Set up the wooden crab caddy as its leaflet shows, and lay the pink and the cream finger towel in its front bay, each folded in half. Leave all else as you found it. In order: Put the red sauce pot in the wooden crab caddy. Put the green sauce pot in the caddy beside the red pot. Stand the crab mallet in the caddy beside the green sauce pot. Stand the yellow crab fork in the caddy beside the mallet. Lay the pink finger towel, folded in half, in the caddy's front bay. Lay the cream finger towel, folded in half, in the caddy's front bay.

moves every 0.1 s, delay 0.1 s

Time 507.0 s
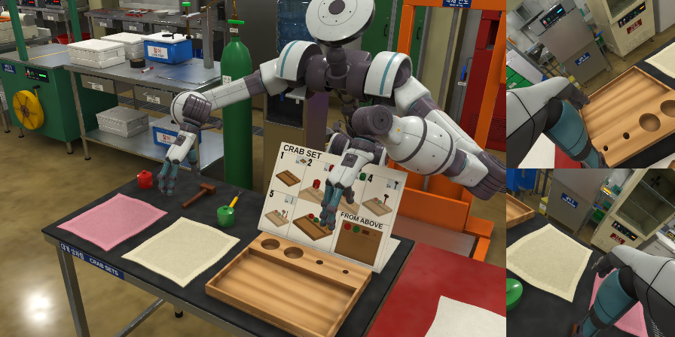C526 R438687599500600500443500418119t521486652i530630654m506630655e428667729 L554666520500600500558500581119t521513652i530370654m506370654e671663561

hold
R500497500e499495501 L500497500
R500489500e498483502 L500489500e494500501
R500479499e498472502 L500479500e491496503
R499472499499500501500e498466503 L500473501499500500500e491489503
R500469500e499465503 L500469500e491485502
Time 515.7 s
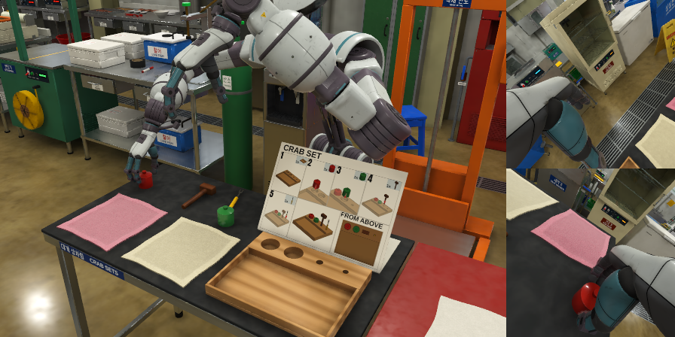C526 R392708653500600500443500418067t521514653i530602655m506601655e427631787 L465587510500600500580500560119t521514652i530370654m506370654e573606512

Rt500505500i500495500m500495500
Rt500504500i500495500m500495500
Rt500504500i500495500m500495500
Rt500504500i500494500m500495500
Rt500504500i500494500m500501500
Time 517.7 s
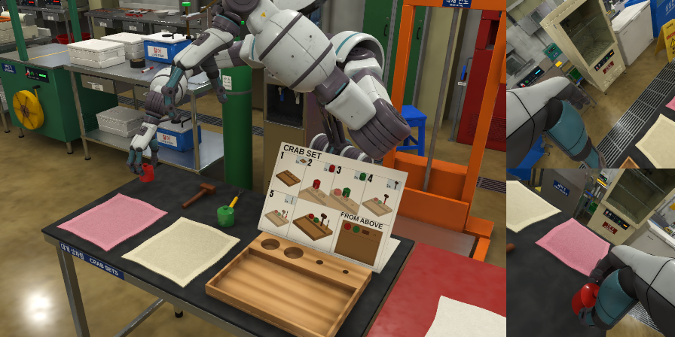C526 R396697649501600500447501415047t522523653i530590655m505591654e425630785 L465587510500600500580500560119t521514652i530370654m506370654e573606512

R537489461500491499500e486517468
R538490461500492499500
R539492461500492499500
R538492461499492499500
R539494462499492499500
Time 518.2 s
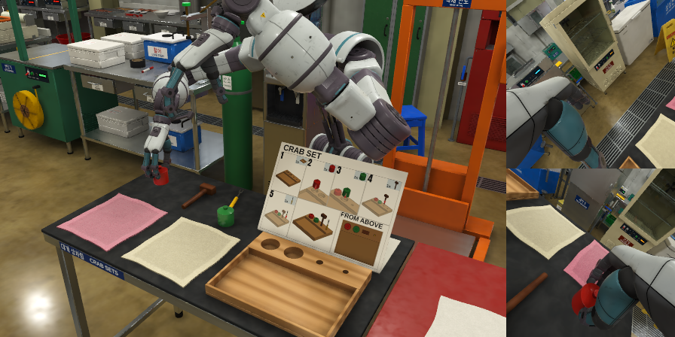C526 R415691628502600501461502408047t522523653i530590655m505591654e418640768 L465587510501600500580500560119t521514652i530370654m506370654e573606512

R540495462500493500500
R540495462500493500500
R540496462500493500500
R540497463500494500500
R541497463499494500500
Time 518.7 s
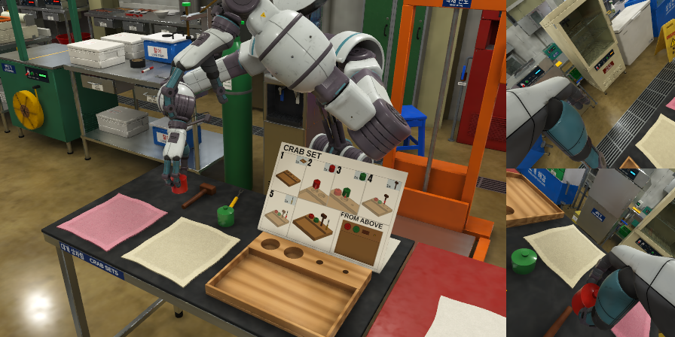C526 R435688607502600501474502403047t522523653i530590655m505591654e413650744 L465587510501600500580500560119t521514652i530370654m506370654e573606512

R541498464499493500500
R541498464499494500500
R542499464499494500500t501528494i500482496
R542500464500494500500
R542500464500494500500
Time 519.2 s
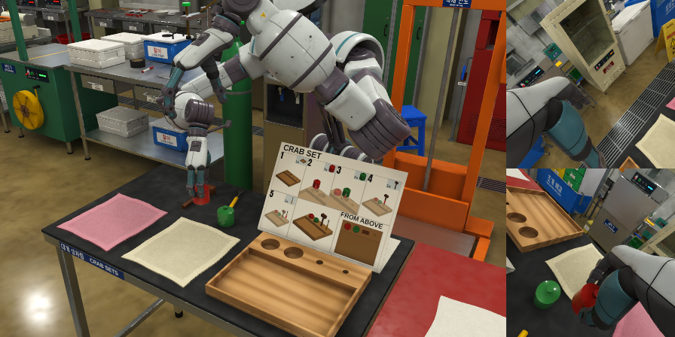C526 R457688587502600500485501401047t522523653i530590655m505591654e414658717 L465587510501600500580500560119t521514652i530370654m506370654e573606512

R543500465499495500500
R543502466499495500500
R543502467499495500500
R543503467499495501500e520508453
R543504467499495501500e523508454
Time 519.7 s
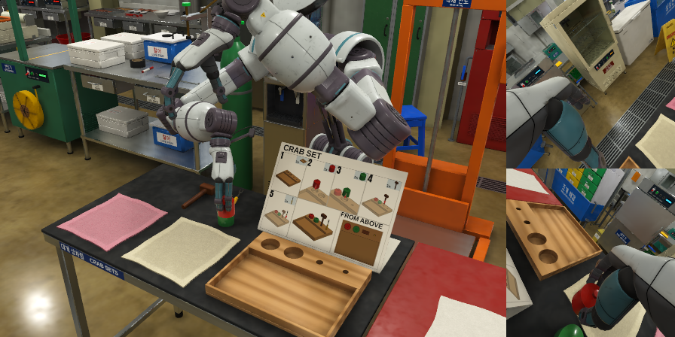C526 R479688568502600501495501400047t521523653i530590655m505591654e420662689 L465587510501600500580500560119t521514652i530370654m506370654e573606512

R545506467499495500500e524507456
R544507468499495500500e518495456
R543509471499495500500e514487458
R539511474499495500500
R531513480499496500500
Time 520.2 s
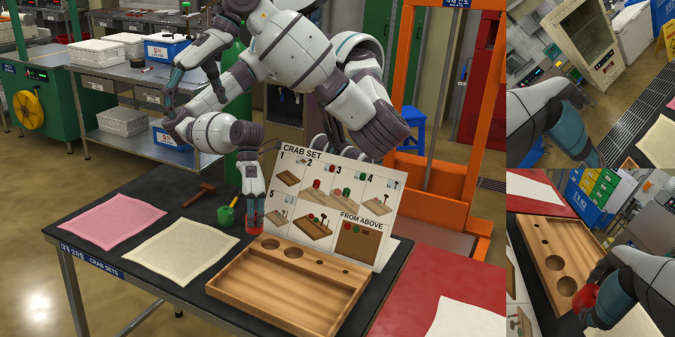C526 R502692550500600500504500400047t521523653i530590655m505591654e429662665 L465587510501600500580500560119t521514652i530370654m506370654e573606512

R521513487500497500500
R510508494
hold
R499500501499500500500
hold
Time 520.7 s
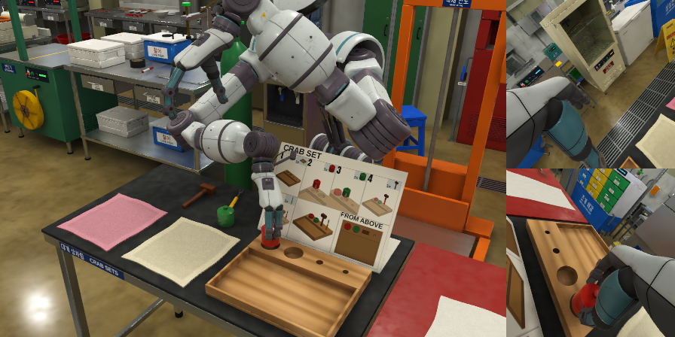C526 R512697544500600501509501400047t521523653i530590655m505591654e435663657 L465587510500600500580500560119t521514652i530370654m506370654e573606512

R500500500
R501500501
R501499502
R501502502
R500505501
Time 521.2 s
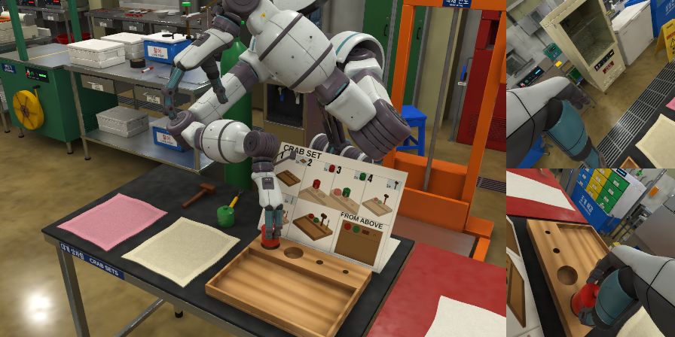C526 R512697544500600500509500400047t521523653i530590655m505591654e435663657 L465587510500600500580500560119t521514652i530370654m506370654e573606512

R500509500
R500511500
R500512500
R500513501
R500507501
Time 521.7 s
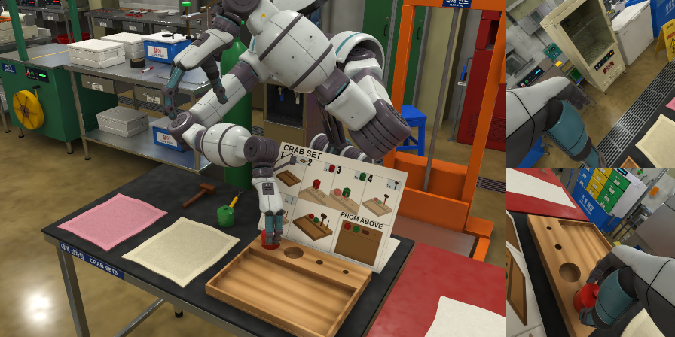C526 R512702544500600500509500400047t521524653i530590655m505592654e435664658 L465588510500600500580500560119t521514652i530370654m506370654e573606512

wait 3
Rt502521496i499486497m501492498
Rt501507499i500495499m500497499
Rt500499500i500501500m500501500
hold
Rt500499500
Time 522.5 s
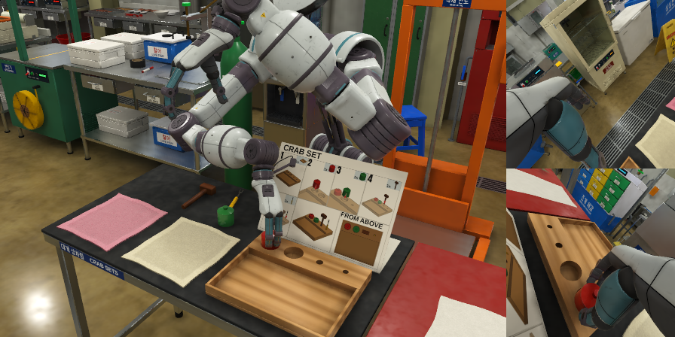C526 R512703544500600500509500400050t521522653i530592655m505593655e436665659 L465587510500600500580500560119t521514652i530370654m506370654e573606512

Ri500501500m500501500
Rt500498500i500502500m500503500
Rt500496500i500506500m500505500
Ri500505500
Rt500498500i500503500
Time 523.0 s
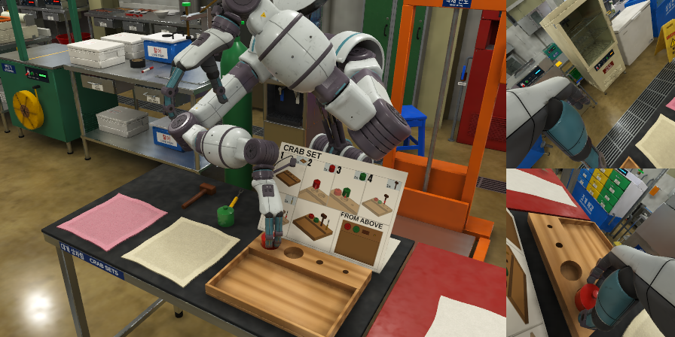C526 R512703545500600500509500400057t521519653i530596655m505597655e435665659 L465587510500600500580500560119t521514652i530370654m506370654e573606512

Rm501499500
Rt501501500i500499500
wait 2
R500490500
R499479501t500499500i500502500m500502500e497493496
R493471507500498500500t500495500i500505500m500505500e491489501
R486472517501497500500e483487511
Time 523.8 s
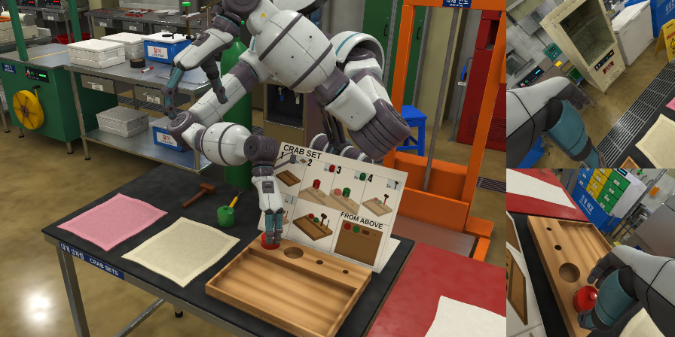C526 R512699545500600500509500400058t522518653i530597655m506597655e435663658 L465587510500600500580500560119t521514652i530370654m506370654e573606512

R475480528501497500500e476488526
R468490537500497499500e472493540
R464499542e472497549
R463502542e474497551
R463503541501501500500e478496552
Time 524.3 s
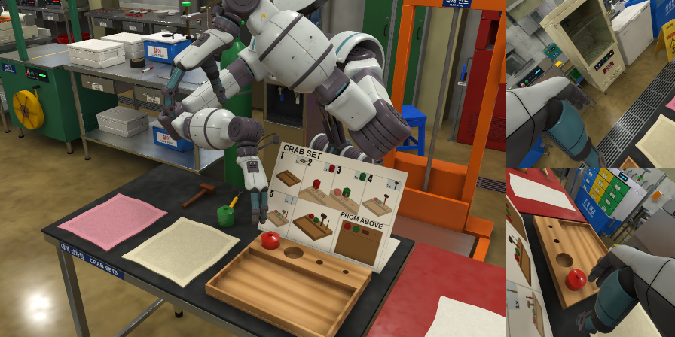C526 R499691560500600500514500401067t521514653i530602655m506602655e423659674 L465588510500600500580500560119t521514652i530370654m506370654e573606512

R463505540
R464506538501502500500
R465508535501503500500
R471508527500503500500
R479507519500502501500
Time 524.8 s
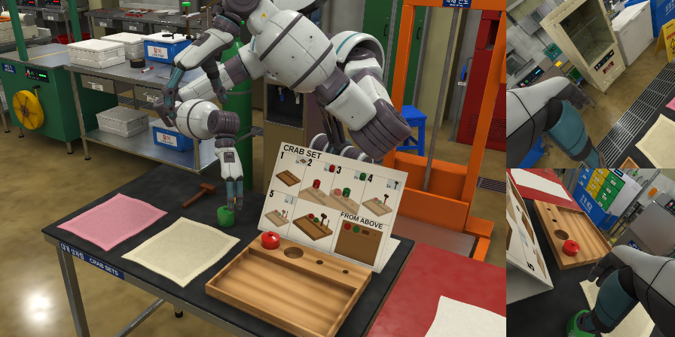C526 R481693581500600500511500401068t521514653i530602655m506602655e414657703 L465587510500600500580500560119t521514652i530370654m506370654e573606512

R489504510
hold
hold
hold
R500508500
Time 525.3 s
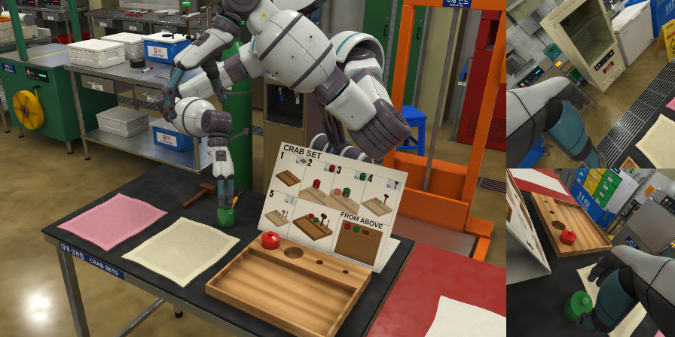C526 R475695587500600500509500400068t521514653i530602655m506602655e413656711 L465587510500600500580500560119t521514652i530370654m506370654e573606512

R500516501
R501521501501501499500
R501521500
R500521500500500500500
R500518500
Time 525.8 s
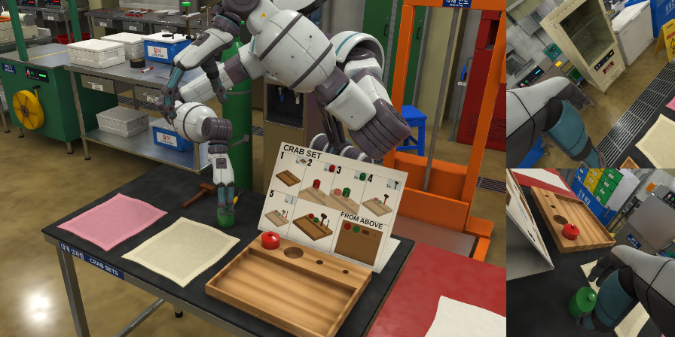C526 R475703587501600501508501400068t521514653i530602655m506602655e414659712 L465587510500600500580500560119t521514652i530370654m506370654e573606512

R500511500
hold
hold
Rt500503500i500498500m500498500
Rt500506500i500495500m500495500
Rt500506500
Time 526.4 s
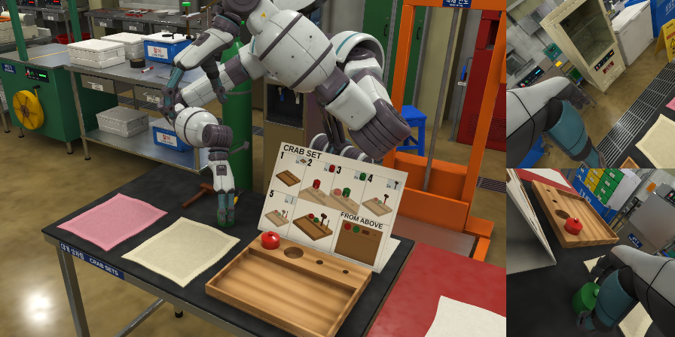C526 R475708587500600500508500400066t521515653i530601655m506601655e416661713 L465587510500600500580500560119t521514652i530370654m506370654e573606512

Rt500505500i500495500m500495500
Rt500504500i500495500m500495500
Rt500503500i500495500m500495500
Rt500503500i500494500m500495500
Rt500504500i500494500m499500500
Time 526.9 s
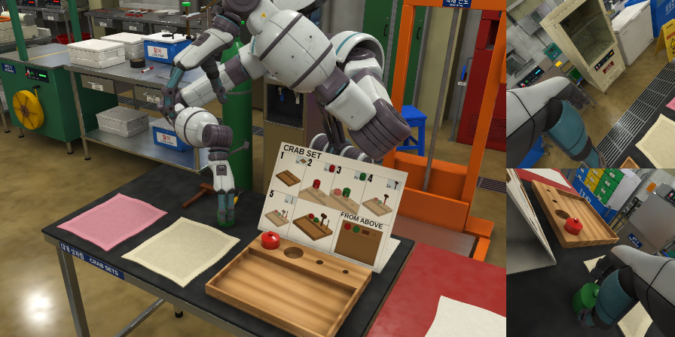C526 R475708587500600500508500400052t522521653i530593655m506594655e416661713 L465587510500600500580500560119t521514652i530370654m506370654e573606512

Ri500497499m500498499
Rt501514498i500492499m500496499
Rt502524495i499486497m500492498
Rt502527494i499483496m500491498
Rt502528494i499481496m500489498
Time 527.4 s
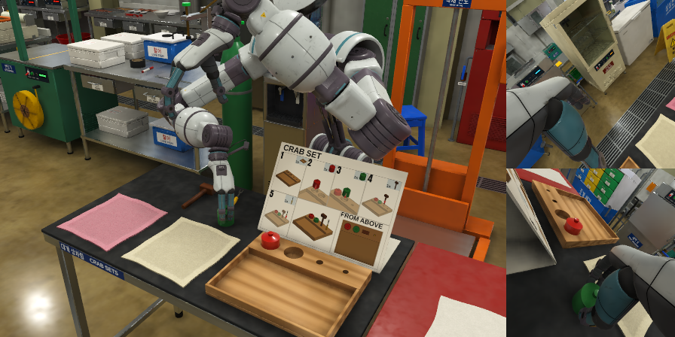C526 R475708587500600500508500400047t522524653i530591655m505592654e416661713 L465587510500600500580500560119t521514652i530370654m506370654e573606512

Rt502527494
hold
Rm501490497
hold
R500498500
R500489500
R502478499
R512470493502496500500
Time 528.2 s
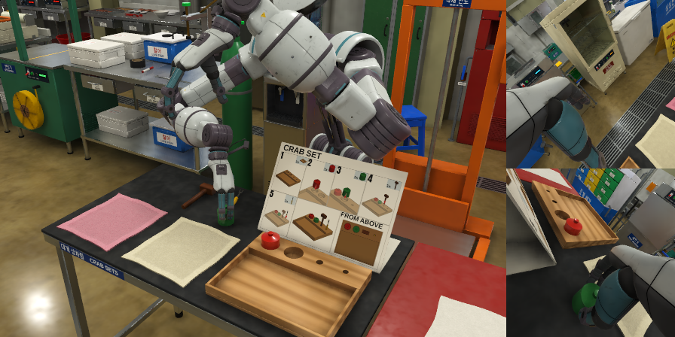C526 R475706587500600500508500400047t522524653i530590655m505591655e415660713 L465587510500600500580500560119t521514652i530370654m506370654e573606512

R524467485503492501500
R534470476504490501500
R541477471503490500500e509494442
R544482469502491500500e514498443
R545484469501492499500
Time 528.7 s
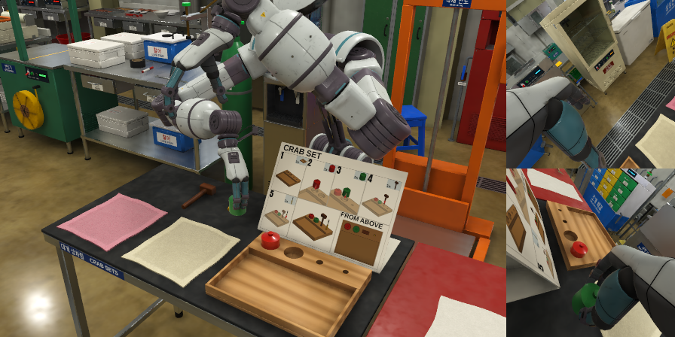C526 R488691578499600505521505402047t522524653i530590655m505591655e415654692 L465587510501600500580500560119t521514652i530370654m506370654e573606512

R544486468500493499500
R544490467499494499500
R543493465498494500500
R541497463498495500500e528502455
R539502462498495499500e530505459
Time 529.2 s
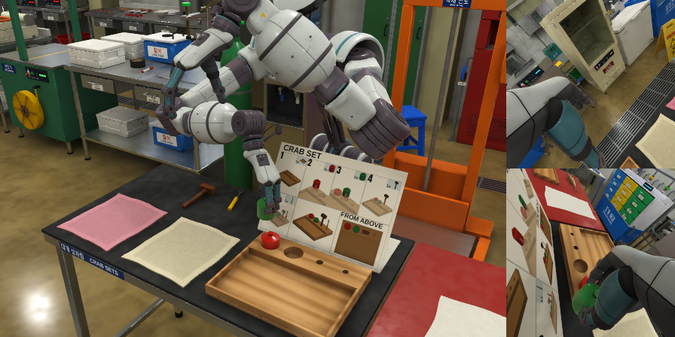C526 R511685560499600505534505406047t522524653i530590655m505591655e425653664 L465587510501600500580500560119t521514652i530370654m506370654e573606512

R537508461498496499500e529503463
R530515460497497499500e521489466
R521522462497497499500e517490474
R509524471497498499500
R502522481497499499500
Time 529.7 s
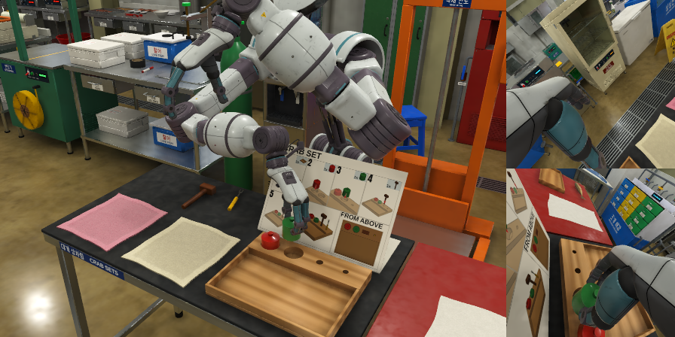C526 R528691539499600503541503409047t522524653i530590655m505591655e438650643 L465587510500600500580500560119t521514652i530370654m506370654e573606512

R498513491
hold
hold
hold
R500504500
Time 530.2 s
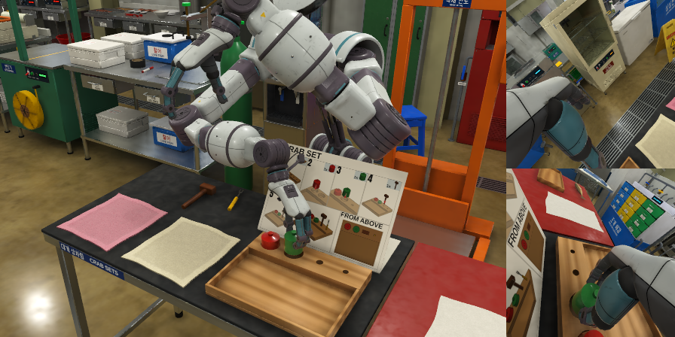C526 R528697533500600500542500409047t522524653i530590655m505591655e440652642 L465587510500600500580500560119t521514652i530370654m506370654e573606512

R500507500
R500509500
R500508500
R500509501t501527493
R500511501
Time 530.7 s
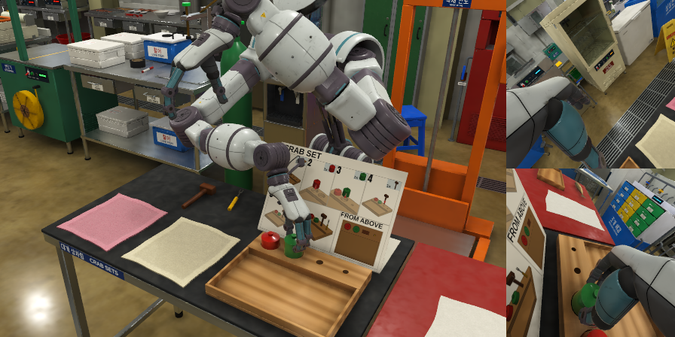C526 R528700533500600500541500409047t522524653i530590655m505591655e441654643 L465587510500600500580500560119t521514652i530370654m506370654e573606512

R501512500e500501500
R501510500e499496499
R500505500e498496499
hold
hold
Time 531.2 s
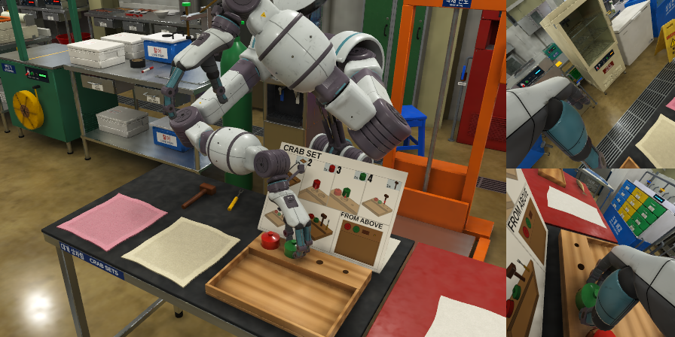C526 R529705533500600500541500409047t521524653i530590655m505591655e440654643 L465587510500600500580500560119t521514652i530370654m506370654e573606512

hold
R500501500t501521496i500486497m501493498
Rt500507499i500495499m500497499
Rt500499500i500501500m500501500
hold
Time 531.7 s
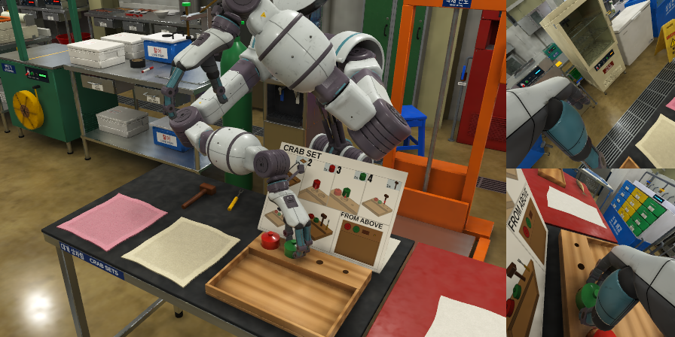C526 R529705533500600500541500409047t521523653i530590655m506592654e440654643 L465587510500600500580500560119t521514652i530370654m506370654e573606512

Ri500501500m500501500
Rt500500499i500501500m500501500
Rt500498500i500503500m500503500
Rt500495500i500506500m500505500
hold
Rt500499501i500503500m500502500
hold
Ri500499500
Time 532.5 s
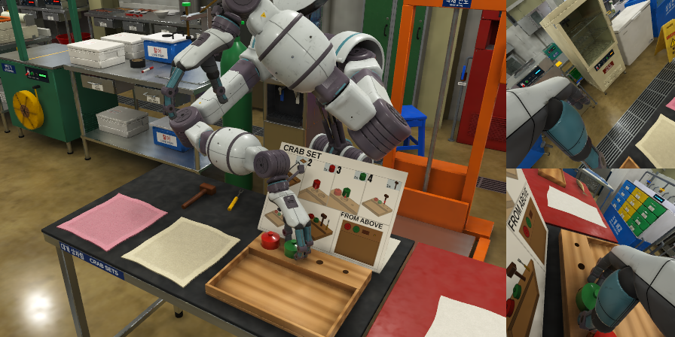C526 R529705533500600500541500409060t521517653i530598655m505598655e440654643 L465587510500600500580500560119t521514652i530370654m506370654e573606512

Rt500501500
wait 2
Lm500501500
Li497500500m500518500
Li494500500m500550485
Li493500499m502567457
Li494500499m503555442
Lm503527454
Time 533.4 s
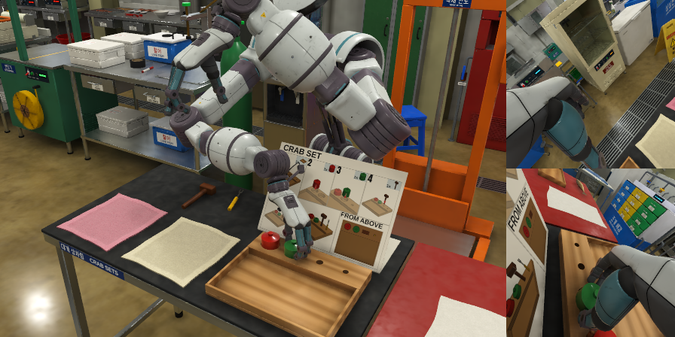C526 R529705533500600500541500409058t521519653i530597655m505598655e440654643 L465587510500600500580500560098t521514652i525371653m506419640e573606512

hold
Lm500502493
hold
Lm500500499
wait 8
R500498500
